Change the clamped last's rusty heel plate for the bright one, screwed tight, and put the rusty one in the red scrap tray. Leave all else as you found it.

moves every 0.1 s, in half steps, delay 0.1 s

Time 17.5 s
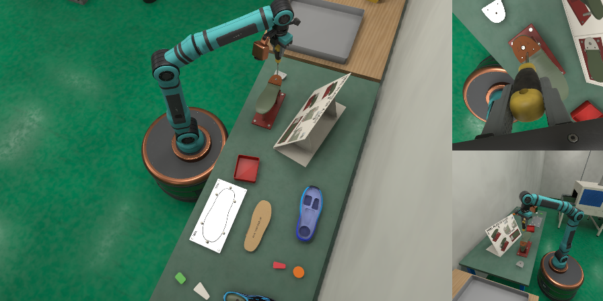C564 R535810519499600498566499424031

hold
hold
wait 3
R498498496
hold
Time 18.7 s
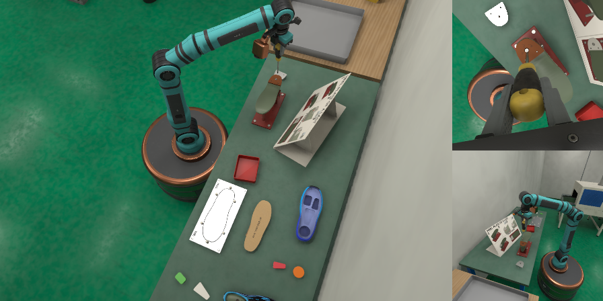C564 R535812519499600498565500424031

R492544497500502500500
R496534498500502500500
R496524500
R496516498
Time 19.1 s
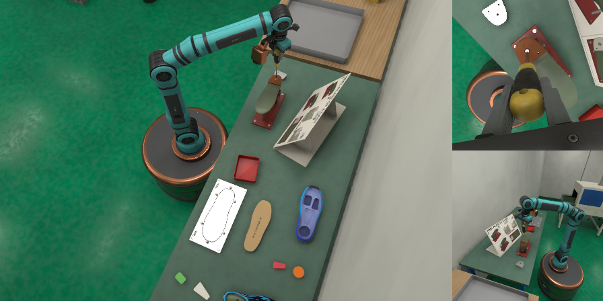C564 R534820518499600499564500423031

R496512498500496500500
R498508498500474500500
R500502498500446500500
R500502498500412500500
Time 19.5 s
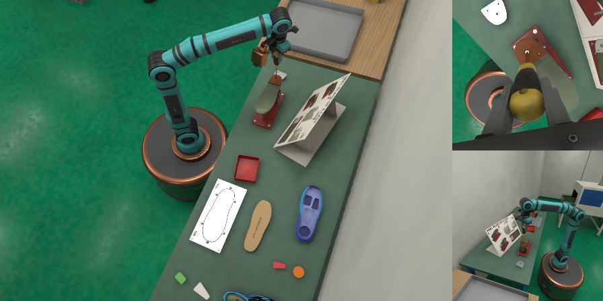C564 R534822518499600499571500429031

R502502498500386500500
R500502500500372498500
R500500500500368498500
R500500500500368498500
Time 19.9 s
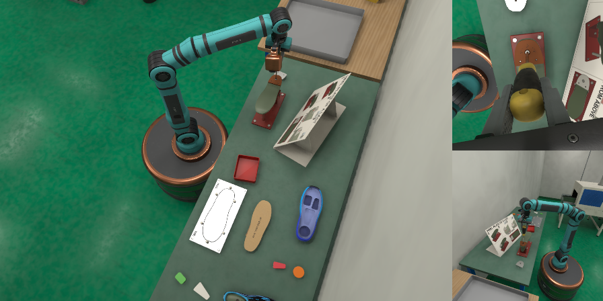C564 R534822518500600498600500491031

R500500500502368500500
R500500500502366500500
R500500500502366500500
R498500502500366500500
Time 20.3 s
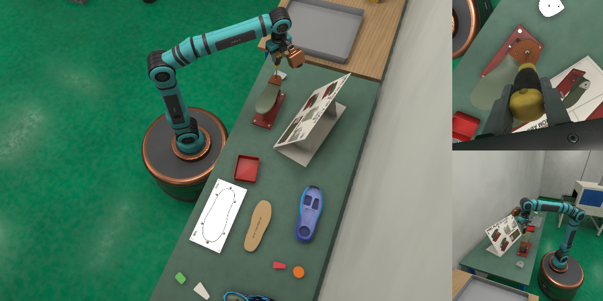C564 R535822518501600498575500567031

R498500502500368500500
R498500502500368500500
R498500502502368500500
R498500500502368502500
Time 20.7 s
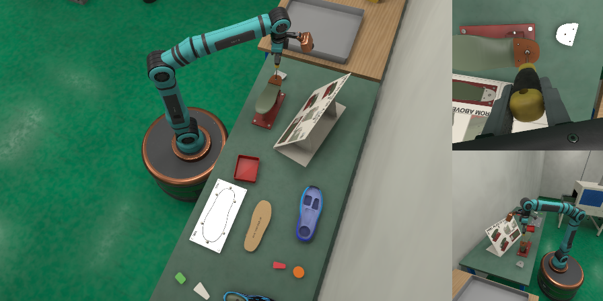C564 R535822519503600500502500600031

R496500500500366502500
R496500500500366500500
R494500501500368500500
R496500500500368502500
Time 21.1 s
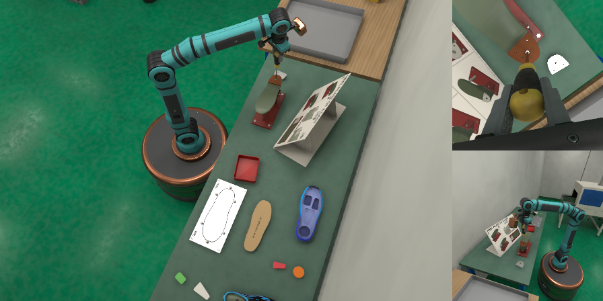C564 R535822519502600502428501569031

R496500500500368502500
R496500500498366502500
R494500499500366500500
R494500499500368500500
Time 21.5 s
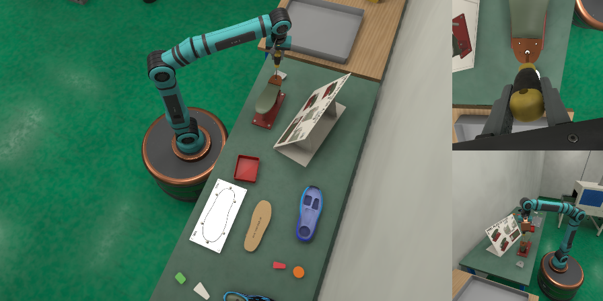C564 R534822519501600502400501494031

R496500496500368500500
R496500498498370500500
R498500498498384500500
R498500498498406500500
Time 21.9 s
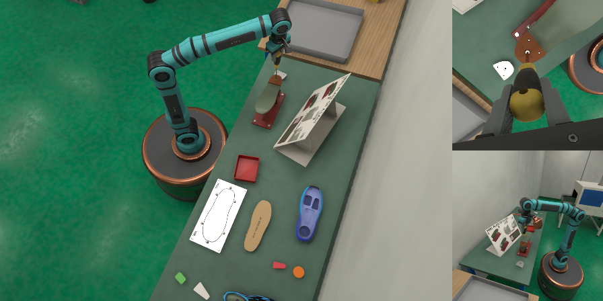C564 R534822519499600502436501423031

R498500498500442500500
R498500498500472500500
hold
hold
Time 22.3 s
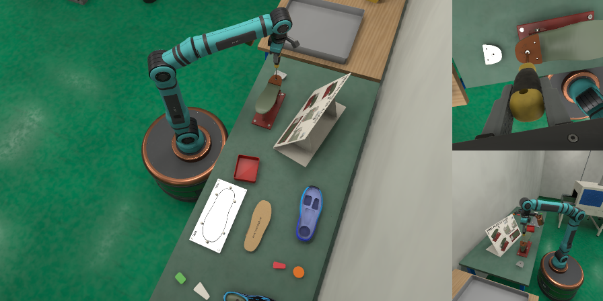C564 R534822519498600501466501406031

hold
R498492498
R498486498500504500500
R498484500500528500500
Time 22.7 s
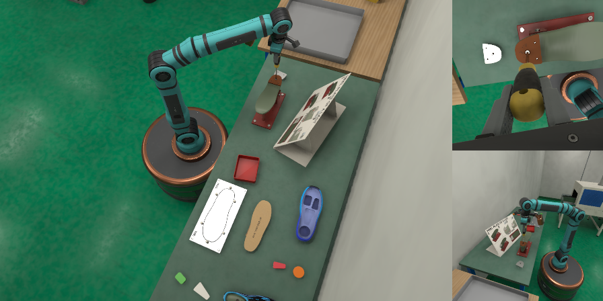C564 R534821519498600501465501406031

R498488500500556500500
R498494500500590500500
R498496500500614500500
R498496500500628500500
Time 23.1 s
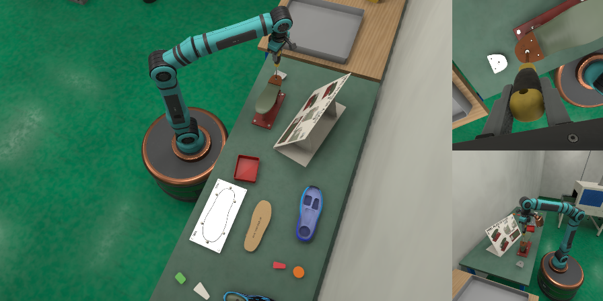C564 R534820519499600502426500433031

R500496500500634500500
R500498500500634498500
R500498498500634498500
R500496498500632498500
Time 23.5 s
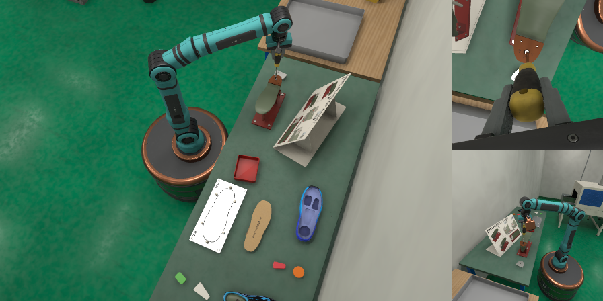C564 R535820519500600502400500509031

R500496496502632498500
R500498496500630500500
R498498496500628500500
R498498498500628500500
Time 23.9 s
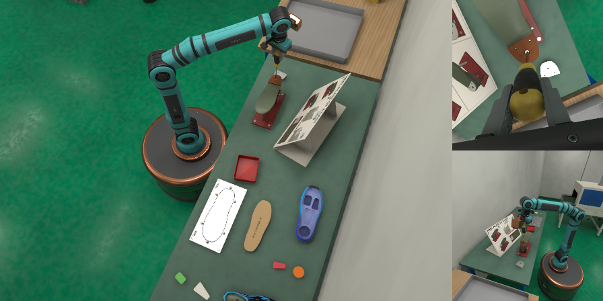C564 R535820519501600502438499579031

R498496498500632498500
R498496496500634500500
R498496496500632500500
R498498496500630500500
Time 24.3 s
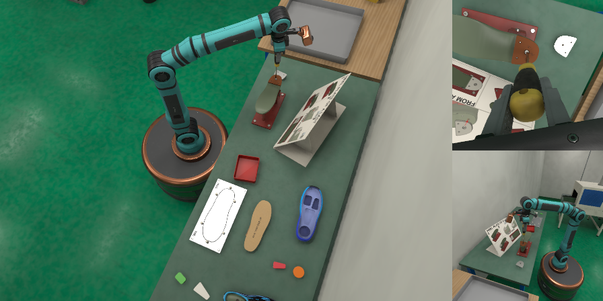C564 R535820519502600501516499599031

R496498496498628500500
R494498499498628500500
R494498499500628500500
R496496498500628500500
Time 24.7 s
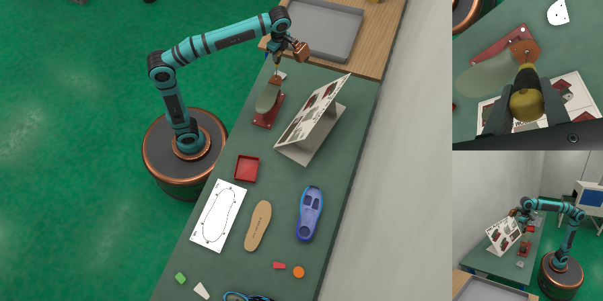C564 R535820518502600499582499558031

R496496498500628502500
R496496498500628502500
R494498501500620502500
R494498501500604500500
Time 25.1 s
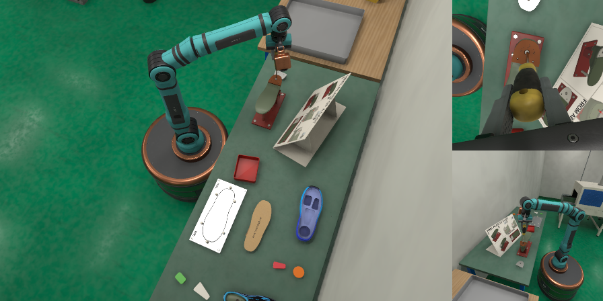C564 R534820518500600498598500483031

R496502500500578500500
R498508498500544500500
R498512498500504500500
R498508498500466500500
